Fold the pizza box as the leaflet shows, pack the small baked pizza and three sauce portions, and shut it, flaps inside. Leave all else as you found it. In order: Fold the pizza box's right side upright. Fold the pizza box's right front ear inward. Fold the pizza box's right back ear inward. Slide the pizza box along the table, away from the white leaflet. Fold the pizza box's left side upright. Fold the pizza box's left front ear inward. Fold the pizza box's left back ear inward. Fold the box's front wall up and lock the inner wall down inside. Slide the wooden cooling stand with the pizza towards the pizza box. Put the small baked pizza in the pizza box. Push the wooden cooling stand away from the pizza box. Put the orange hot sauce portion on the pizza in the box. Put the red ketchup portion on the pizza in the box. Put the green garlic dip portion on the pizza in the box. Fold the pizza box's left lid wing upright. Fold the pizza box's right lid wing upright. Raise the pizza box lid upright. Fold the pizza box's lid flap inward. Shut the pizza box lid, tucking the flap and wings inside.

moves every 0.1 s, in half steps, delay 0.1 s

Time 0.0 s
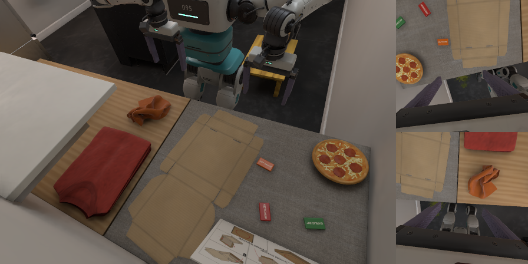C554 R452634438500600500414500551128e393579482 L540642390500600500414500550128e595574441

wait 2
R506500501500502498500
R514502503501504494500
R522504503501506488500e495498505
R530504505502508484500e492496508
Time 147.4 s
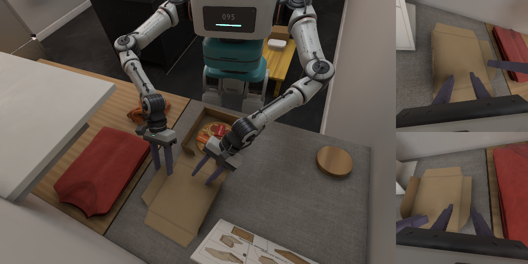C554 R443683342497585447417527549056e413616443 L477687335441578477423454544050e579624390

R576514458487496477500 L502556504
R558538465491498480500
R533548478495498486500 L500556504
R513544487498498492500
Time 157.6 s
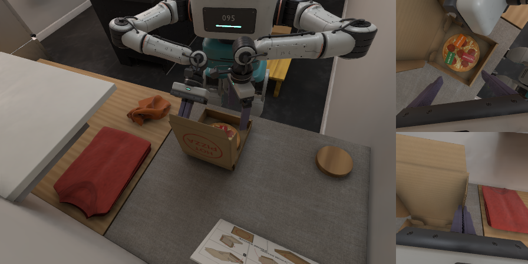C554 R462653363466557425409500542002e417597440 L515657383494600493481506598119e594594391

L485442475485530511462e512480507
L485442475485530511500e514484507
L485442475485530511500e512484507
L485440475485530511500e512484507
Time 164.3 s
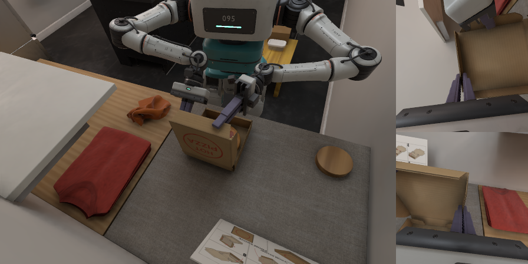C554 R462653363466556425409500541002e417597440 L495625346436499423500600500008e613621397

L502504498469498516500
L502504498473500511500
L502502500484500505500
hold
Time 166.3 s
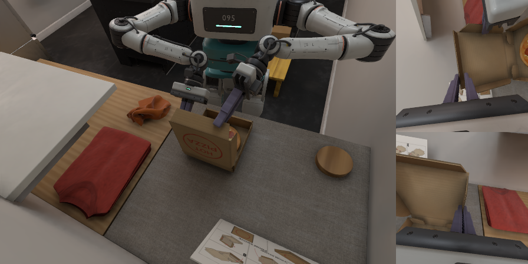C554 R462653363466556425409500541002e417597440 L496623346442544431519589540016e610600395

L524462529530500490500
L513466519530502498500
L494480504534502506500
L486488493537500510500
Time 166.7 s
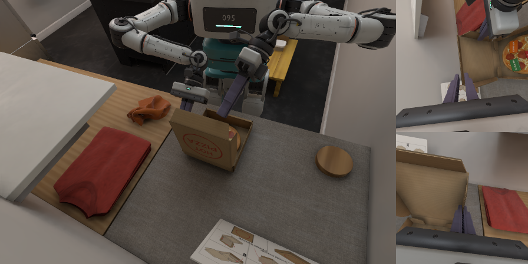C554 R462653363466556425409500541002e417597440 L500616351444561444524576560016e610592397

L482490491535500510500
L481492489533502510500e476496491
L481492489535502510500
L481490487535500510500
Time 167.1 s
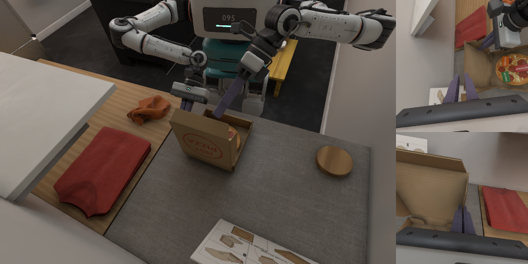C554 R462653363466557425409500541002e417597440 L496613349439570463520559578016e605591395

L479492485533500510500
L475500473531500510500
L470512458526500509500
L467530444516500505500
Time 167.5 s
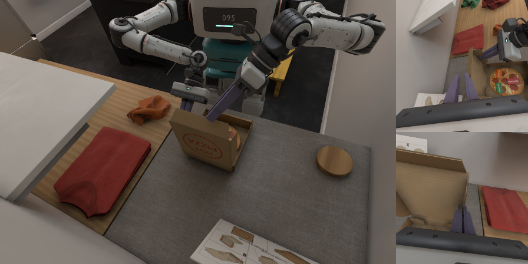C554 R462653363466556425409500541002e417597440 L491612345433572482517538591016e596592392

L471548437
L480566453
L491576474e498532496
L504564500
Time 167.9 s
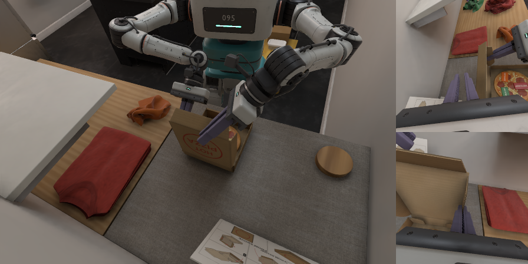C554 R462653363466557425409500541002e417597440 L485622334432572488517531594016e584598389

L511542517
L509518516
L504514508
hold
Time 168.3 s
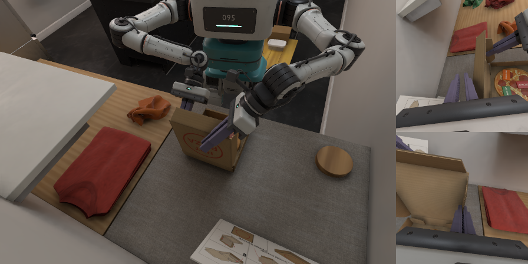C554 R462653363466555424409500541002e417597440 L486630335431571486515533593015e589602389

hold
R500498500500500500500
hold
hold
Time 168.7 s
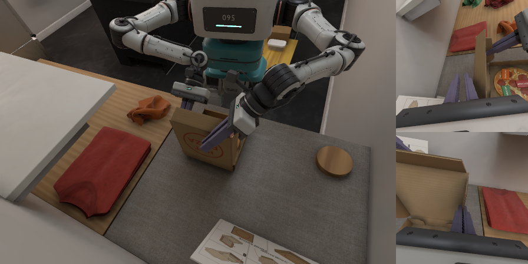C554 R462653363466555424409500541002e417597440 L486631335432572487516532593016e589602389

hold
R500498500500500500500
hold
hold
R500498500
R500498500500500500524
R500500500
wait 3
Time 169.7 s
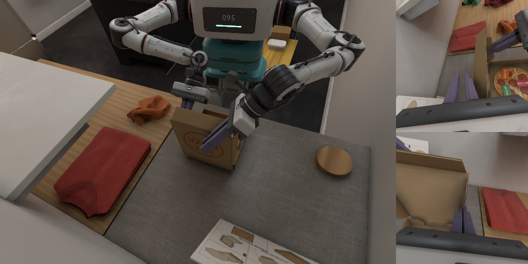C554 R462653363466555424409500541002e417597440 L486632335432572487516532593016e589602389

hold
hold
R509490520504500498500
R521472549508500498500
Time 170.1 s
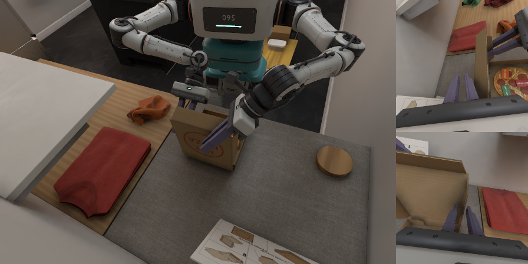C554 R462653363466555424409500541026e417597440 L486632335432572487516532593016e589602389

R522476569514500495500
R514496577523498489500e483482519
R508512576529496486500e473486525
R508518574531496484500e473496525
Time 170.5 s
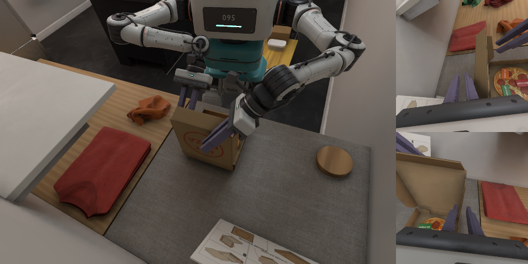C554 R466649377469564430408500540026e415593443 L486632335432572487516532593016e589602389

R507516556525498489500e481500517
R503508524
hold
hold
